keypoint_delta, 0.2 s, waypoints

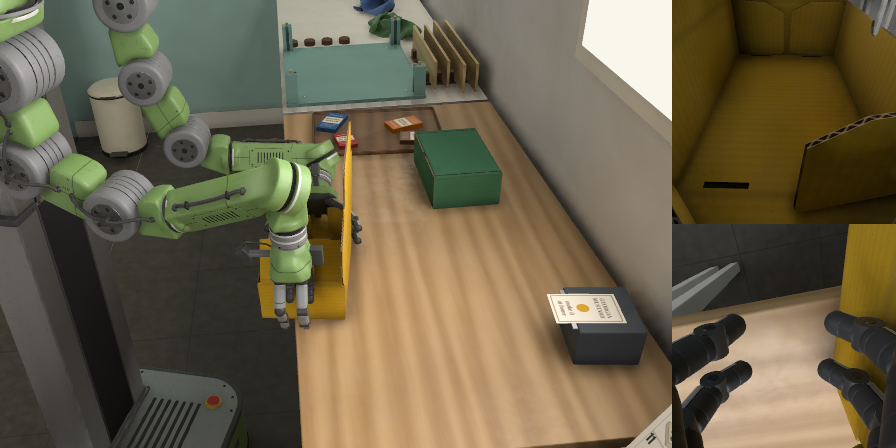R -94 779 925, 2 100 3, 7 -3 100, 51, tips 18 -32 147, 18 34 147, -18 32 147, -18 -32 147. L -74 810 1192, -5 23 -97, -100 1 5, 126, tips 18 95 132, 18 -94 134, -18 -91 135, -18 91 135. Base. Camera 1711, -2 55 84, 100 3 0

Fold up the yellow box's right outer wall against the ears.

R502492501497498485499501504t500496500i500508499m500504500r500496500 L501499499498502500498502499t501501500i500497498m500500500r500498501 B500500500
